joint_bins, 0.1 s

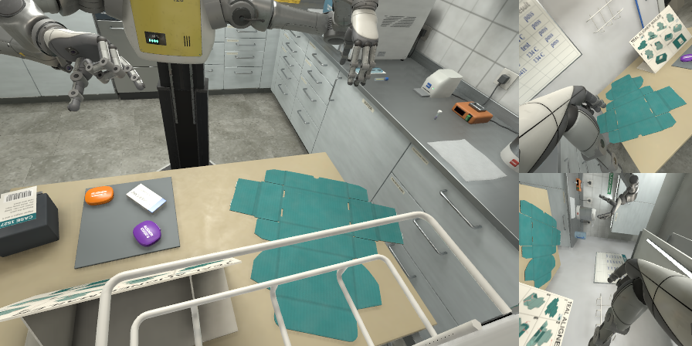R joints 67 62 -63 124 21 -20 7, 654 -30 393, 85 34 -41, -21 92 33, 74, tips 9 -10 133, 17 112 134, 7 47 81, -10 43 71. L joints -16 80 53 130 88 -92 28, 414 534 368, 0 0 -100, -100 0 0, 104, tips 9 10 133, 25 -112 135, 6 -113 135, -11 -113 131. Torso joints 815. Base. Camera 1126 176 686, -68 15 -72, 9 99 12

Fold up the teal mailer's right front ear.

123 132 132 133 153 107 143 182 128 128 128 128 128 128 128 128 128 128 128 128 129 130 129 127 130 127 128 255 128 128 128 128 128 128 128 128 128 128 128 128 124 128 128 128
